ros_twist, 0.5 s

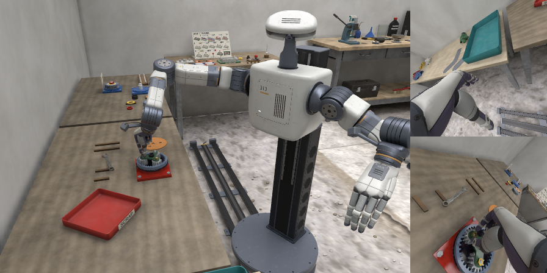R 532 -350 88, 0 0 -100, -20 -98 0, 8, tips 15 30 124, 15 63 125, 6 43 74, -10 40 66, -22 39 59. L 409 472 188, 0 0 -100, -100 0 0, 96, tips 15 12 123, 21 -106 124, 4 -106 125, -13 -107 122, -28 -104 102. Base. Camera 1121 652 705, -62 -65 -44, -72 69 -1

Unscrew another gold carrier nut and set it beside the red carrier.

right_twist: {linear: {x: 0.001, y: 0.000, z: -0.014}, angular: {x: 0.00, y: -0.01, z: -1.22}}
right_gripper: {position: 0.008}
right_thumb: {thumb_x: 0.000, thumb_y: 0.000, thumb_z: 0.000}
right_index: {index_x: 0.000, index_y: 0.000, index_z: 0.000}
right_middle: {middle_x: 0.000, middle_y: 0.000, middle_z: 0.000}
right_ring: {ring_x: 0.000, ring_y: 0.000, ring_z: 0.000}
right_little: {little_x: 0.000, little_y: 0.000, little_z: 0.000}
left_twist: {linear: {x: 0.000, y: 0.000, z: 0.000}, angular: {x: 0.00, y: 0.00, z: 0.00}}
left_gripper: {position: 0.096}
left_thumb: {thumb_x: 0.000, thumb_y: 0.000, thumb_z: 0.000}
left_index: {index_x: 0.000, index_y: 0.000, index_z: 0.000}
left_middle: {middle_x: 0.000, middle_y: 0.000, middle_z: 0.000}
left_ring: {ring_x: 0.000, ring_y: 0.000, ring_z: 0.000}
left_little: {little_x: 0.000, little_y: 0.000, little_z: 0.000}
cmd_vel: {linear: {x: 0.000, y: 0.000}, angular: {z: 0.000}}
